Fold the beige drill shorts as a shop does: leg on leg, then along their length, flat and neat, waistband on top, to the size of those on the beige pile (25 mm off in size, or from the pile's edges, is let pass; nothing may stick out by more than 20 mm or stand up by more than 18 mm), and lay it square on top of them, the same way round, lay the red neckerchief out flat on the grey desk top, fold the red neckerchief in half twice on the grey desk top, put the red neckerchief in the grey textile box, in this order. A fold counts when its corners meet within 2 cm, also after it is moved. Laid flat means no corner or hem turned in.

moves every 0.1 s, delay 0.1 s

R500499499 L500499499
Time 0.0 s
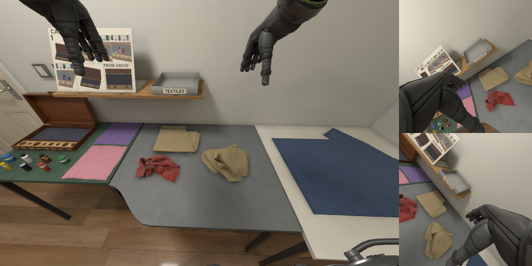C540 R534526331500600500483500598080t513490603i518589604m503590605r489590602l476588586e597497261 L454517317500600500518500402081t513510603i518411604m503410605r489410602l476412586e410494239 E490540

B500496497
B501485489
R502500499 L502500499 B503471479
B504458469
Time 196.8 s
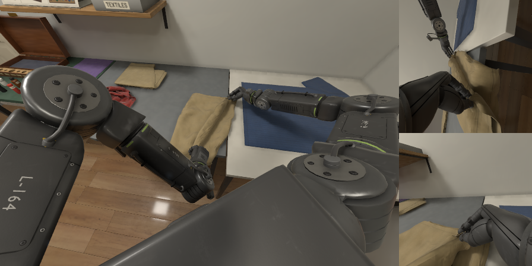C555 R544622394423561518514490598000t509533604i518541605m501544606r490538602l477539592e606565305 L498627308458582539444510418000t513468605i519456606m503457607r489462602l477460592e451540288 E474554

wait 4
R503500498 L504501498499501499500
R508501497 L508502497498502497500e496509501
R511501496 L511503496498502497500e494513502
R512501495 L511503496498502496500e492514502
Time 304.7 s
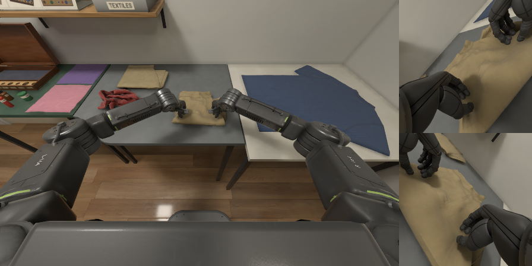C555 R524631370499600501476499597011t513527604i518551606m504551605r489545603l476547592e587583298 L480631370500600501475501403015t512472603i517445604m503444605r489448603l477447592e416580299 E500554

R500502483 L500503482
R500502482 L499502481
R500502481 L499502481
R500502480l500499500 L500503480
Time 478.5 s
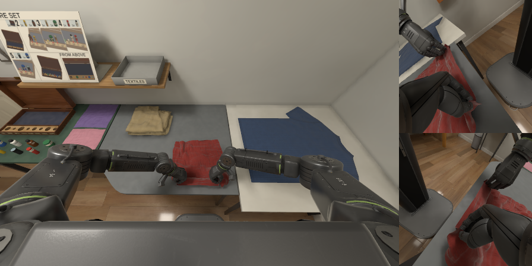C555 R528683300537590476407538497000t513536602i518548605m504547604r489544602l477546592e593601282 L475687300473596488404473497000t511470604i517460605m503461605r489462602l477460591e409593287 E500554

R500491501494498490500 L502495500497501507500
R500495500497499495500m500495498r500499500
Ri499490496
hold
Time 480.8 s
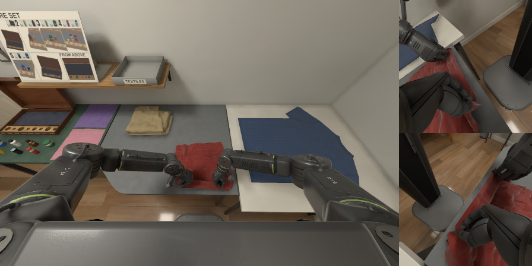C555 R532691296547583470412547492000t514537602i518548605m504547605r489542602l477544592e585604284 L480688297470594484405470499000t511470604i517460605m503461605r489462602l477460591e414595289 E500554

R483509501 L482503501
R485507500 L485502501
R490504500 L490501500
hold
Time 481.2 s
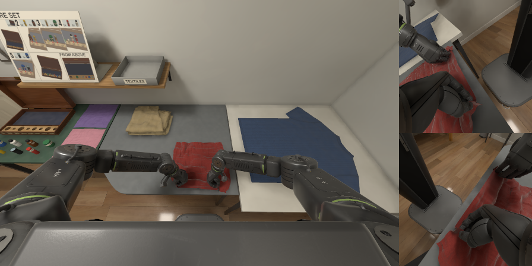C555 R526694297548583470412548492000t514537602i518548605m504547605r489542602l477544592e579606284 L474689298470594484405470499000t511470604i517460605m503461605r489462602l477460591e411594287 E500554

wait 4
R501500499
hold
hold
R501500500 L501500499499501508500
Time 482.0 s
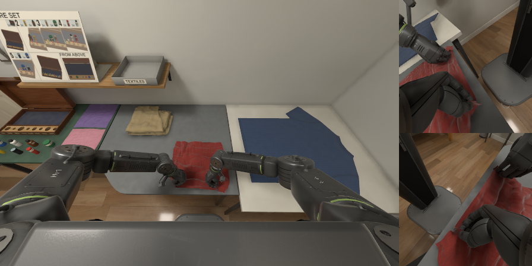C555 R525695297547583470412547492000t514537602i518548605m504547605r489542602l477544592e579607284 L473689298470594484405470499000t511470604i517460605m503461605r489462602l477460591e410594287 E500554

L502501498497503515500e523500516
L503503498496504521500
R501501499 L504505498496504522500
R501501499500500499500 L504505498496503519500
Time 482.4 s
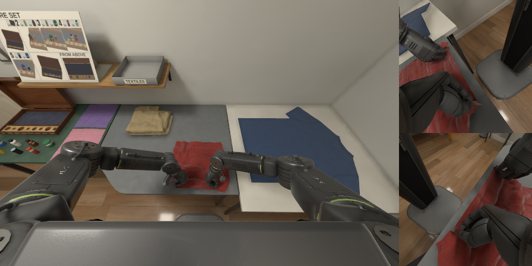C555 R525695297547583470412547492000t514537602i518548605m504547605r489542602l477544592e579607284 L473690297454587482411454503000t511470604i517460605m503461605r489462602l477460591e420594293 E500554

R501501499 L504506497497502515500
R501501499 L504508497
R502501499 L505509497
R503501499 L507510498500501501500
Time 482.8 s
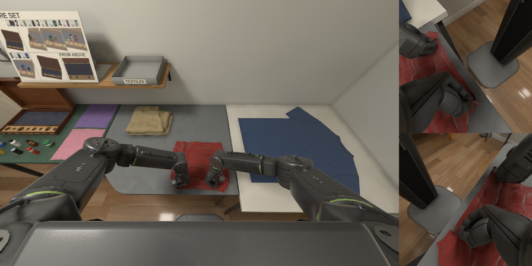C555 R526695297548582470413548492000t514537602i518548605m504547605r489542602l477544592e578607284 L474692297440577480420440507000t511470604i517460605m503461605r489462602l477460591e428597294 E500554

R503501499 L508510499
L507507500
R501500499
hold
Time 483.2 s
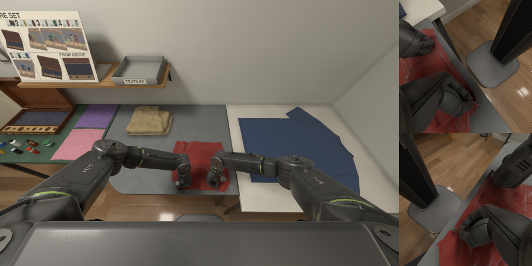C555 R526696297548582470413548492000t514537602i518548605m504547605r489542602l477544592e579607284 L477695297439577480421440508000t511470604i517460605m503461605r489462602l477460591e431599294 E500554

hold
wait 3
R499499499 L500500499
hold
hold
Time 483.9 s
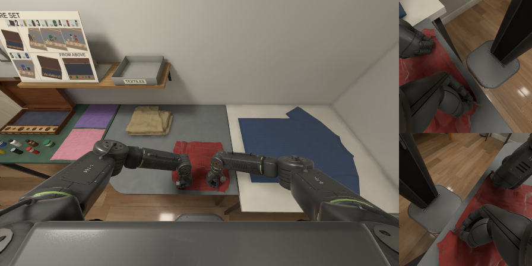C555 R526696297548582470413548492000t514537602i518548605m504547605r489542602l477544592e579607284 L477696297439577481421440507000t511470604i517460605m503461605r489462602l477460591e431599294 E500554

hold
Rt501514494 Lm501505497
Rt501508496i499494497m500498498r500504500l499504501 Lt503487495i499506497m501500498r500496501l499496501
Rt500495500i499503499m500504499r500507500l499507501 Lt502499499i500493500m500489500r500488501l498490501
Rt499486502i499508500m500509500r500514500l500512500 Lt502507501i500486501m500485500r500483501l500483500
Rt499485503i500509501m500509501 Lt502510501i501484500m500486500r500490500
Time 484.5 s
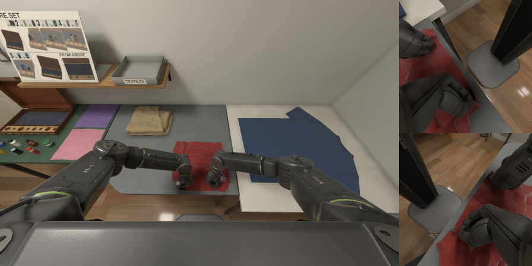C555 R526696297548582470413548492002t513535602i518549604m503550604r489547602l476549592e579607284 L477696297439577481421440507001t512469603i517457605m504454605r489454603l476453592e431599294 E500554

Rl501507499 Lr501493499
Rt500496500i500502500m500502500l501504500 Lt500503500i500495500r501496499l500496500
Rr500503500 Lr500497500
Rl500501500 Lm500498501l500499500
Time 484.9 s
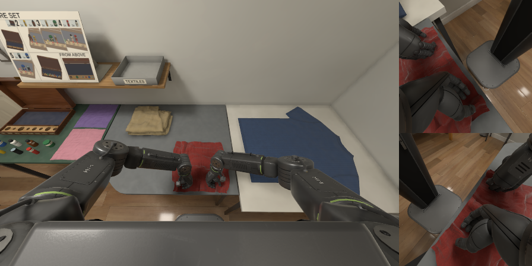C555 R526696297548582470413548492022t513522605i518557605m503557605r489555602l477558592e579607284 L477696297439577481421440507022t513478604i518443605m504445604r490444602l477442592e431599294 E500554

Rr500503500 Li500501500m499497501
Rr500503501 Lr500499500
hold
Rr500503501 Lm500497501
hold
R500499499 L499498499
R502491498 L496491498m500497501
R504483498500500501500r500503501 L493483498m500497501
